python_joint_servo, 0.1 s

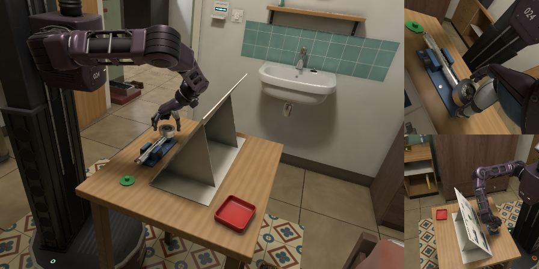R joints 102 7 -129 93 -41 72 52, 358 -1 864, 0 0 -100, -99 -14 0, 71, tips 13 -2 105, 20 81 106, 5 81 105, -8 34 56, -18 33 50. Torso joints 633. Base. Camera 541 -871 1356, -5 87 -50, 99 11 9
arm.servo_j([1.788, 0.116, -2.246, 1.617, -0.707, 1.259, 0.910])
arm.gripper.move(0.071)
arm.move_thumb(0.013, -0.002, 0.105)
arm.move_index(0.020, 0.081, 0.106)
arm.move_middle(0.005, 0.081, 0.105)
arm.move_ring(-0.008, 0.034, 0.056)
arm.move_little(-0.018, 0.033, 0.050)
torso.move(0.633)
base.move(0.000, 0.000, 0.000)

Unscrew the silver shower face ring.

arm.servo_j([1.785, 0.278, -2.241, 1.716, -0.641, 1.016, 1.244])
arm.gripper.move(0.066)
arm.move_thumb(0.013, 0.004, 0.105)
arm.move_index(0.020, 0.079, 0.106)
arm.move_middle(0.005, 0.078, 0.105)
arm.move_ring(-0.008, 0.034, 0.055)
arm.move_little(-0.018, 0.033, 0.049)
